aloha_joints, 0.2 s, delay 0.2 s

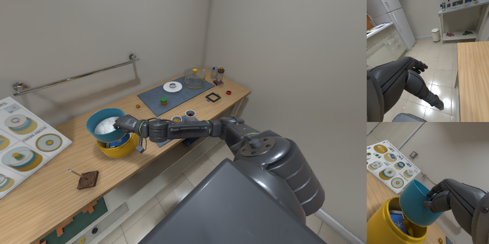R joints 35 43 -56 122 -3 -41 57, 534 -49 170, 58 33 -74, 65 37 67, 0, tips 13 39 102, 16 51 104, 1 47 105, -11 51 102, -22 46 91. L joints -40 142 11 140 -99 76 34, 340 361 151, 36 20 -91, 59 -81 5, 81, tips 13 10 103, 18 -89 104, 3 -90 105, -11 -90 102, -24 -88 86. Torso joints 741. Base. Head -40 49. Camera 114 -50 589, 50 -43 -75, -64 -77 0
[-0.699, 2.479, 0.184, 2.436, -1.723, 1.325, 0.590, 1.00, 0.013, 0.010, 0.103, 0.018, -0.089, 0.104, 0.003, -0.090, 0.105, -0.011, -0.090, 0.102, -0.024, -0.088, 0.086, 0.615, 0.749, -0.970, 2.135, -0.058, -0.710, 0.992, 0.00, 0.013, 0.039, 0.102, 0.016, 0.051, 0.104, 0.001, 0.047, 0.105, -0.011, 0.051, 0.102, -0.022, 0.046, 0.091, 0.741, 0.000, 0.000, 0.000, -0.698, 0.848]

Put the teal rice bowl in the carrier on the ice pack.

[-0.699, 2.479, 0.183, 2.436, -1.724, 1.325, 0.591, 1.00, 0.013, 0.010, 0.103, 0.018, -0.089, 0.104, 0.003, -0.089, 0.105, -0.011, -0.090, 0.102, -0.024, -0.088, 0.086, 0.658, 0.747, -1.002, 2.143, -0.004, -0.766, 0.953, 0.00, 0.014, 0.071, 0.081, 0.017, 0.030, 0.094, 0.004, 0.035, 0.098, -0.010, 0.044, 0.099, -0.022, 0.047, 0.091, 0.741, 0.000, 0.000, 0.000, -0.698, 0.848]
